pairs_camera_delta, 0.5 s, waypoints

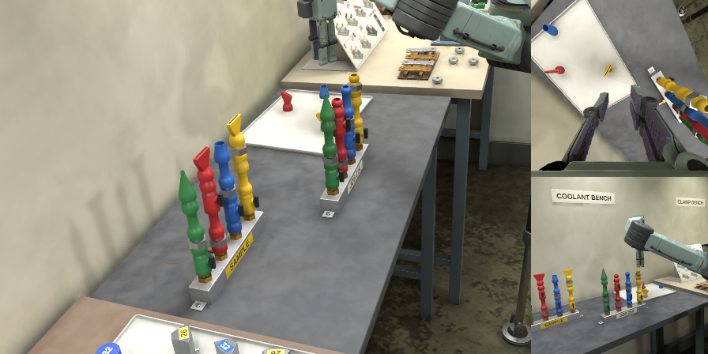R 135 -297 1478, 12 86 50, 50 38 -78, 35. Base. Camera 717, -12 -86 -50

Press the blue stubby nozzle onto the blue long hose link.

position x=+17 y=-31 z=+195 rotation rx=+0.4 ry=+0.0 rz=+0.1 | base forward=+0 left=+0 turn_left=+0.0
